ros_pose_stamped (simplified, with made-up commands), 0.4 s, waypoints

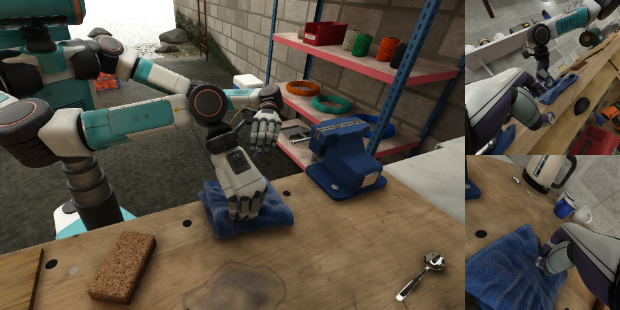R 765 -12 189, 6 3 -100, 92 -40 5, 3, tips 16 38 123, 16 59 122, 1 54 124, -13 49 120, -28 52 107. L 680 169 199, 24 -66 -71, -26 66 -70, 46, tips 15 -17 122, 21 -78 123, 4 -78 123, -13 -78 120, -28 -80 107. Camera 914 -318 566, -44 69 -58, 84 55 2
right_pose: {position: {x: 0.7645, y: -0.0116, z: 0.1893}, orientation: {x: 0.836, y: 0.548, z: 0.034, w: 0.006}}
right_gripper: {position: 0.0033}
right_thumb: {thumb_x: 0.0161, thumb_y: 0.0382, thumb_z: 0.1225}
right_index: {index_x: 0.0162, index_y: 0.0587, index_z: 0.1216}
right_middle: {middle_x: 0.0012, middle_y: 0.0544, middle_z: 0.1244}
right_ring: {ring_x: -0.0128, ring_y: 0.0493, ring_z: 0.1197}
right_little: {little_x: -0.0280, little_y: 0.0516, little_z: 0.1066}
left_pose: {position: {x: 0.6797, y: 0.1694, z: 0.1989}, orientation: {x: -0.168, y: 0.909, z: -0.376, w: 0.063}}
left_gripper: {position: 0.0459}
left_thumb: {thumb_x: 0.0148, thumb_y: -0.0170, thumb_z: 0.1218}
left_index: {index_x: 0.0210, index_y: -0.0779, index_z: 0.1228}
left_middle: {middle_x: 0.0039, middle_y: -0.0780, middle_z: 0.1229}
left_ring: {ring_x: -0.0126, ring_y: -0.0784, ring_z: 0.1195}
left_little: {little_x: -0.0278, little_y: -0.0803, little_z: 0.1067}

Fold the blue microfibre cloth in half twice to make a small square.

right_pose: {position: {x: 0.7596, y: -0.0085, z: 0.2185}, orientation: {x: 0.836, y: 0.548, z: 0.035, w: 0.007}}
right_gripper: {position: 0.0000}
right_thumb: {thumb_x: 0.0219, thumb_y: 0.0791, thumb_z: 0.0967}
right_index: {index_x: 0.0195, index_y: 0.0393, index_z: 0.1151}
right_middle: {middle_x: 0.0055, middle_y: 0.0381, middle_z: 0.1159}
right_ring: {ring_x: -0.0128, ring_y: 0.0499, ring_z: 0.1198}
right_little: {little_x: -0.0279, little_y: 0.0515, little_z: 0.1067}
left_pose: {position: {x: 0.6803, y: 0.1696, z: 0.1990}, orientation: {x: -0.168, y: 0.909, z: -0.376, w: 0.063}}
left_gripper: {position: 0.0460}
left_thumb: {thumb_x: 0.0150, thumb_y: -0.0161, thumb_z: 0.1222}
left_index: {index_x: 0.0207, index_y: -0.0783, index_z: 0.1233}
left_middle: {middle_x: 0.0037, middle_y: -0.0784, middle_z: 0.1227}
left_ring: {ring_x: -0.0131, ring_y: -0.0781, ring_z: 0.1196}
left_little: {little_x: -0.0276, little_y: -0.0796, little_z: 0.1071}
